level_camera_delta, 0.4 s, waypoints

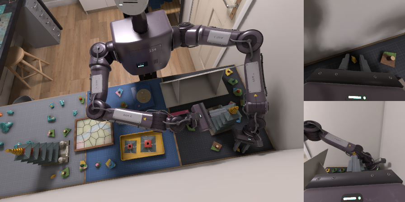R 258 613 198, 97 0 26, 26 0 -97, 0. L 414 875 59, -14 81 -57, -97 0 24, 31. Base. Camera 897, -7 92 38, 100 8 0

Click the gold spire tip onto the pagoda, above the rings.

R500500500500500500500 L500506500500500500496 B500500500
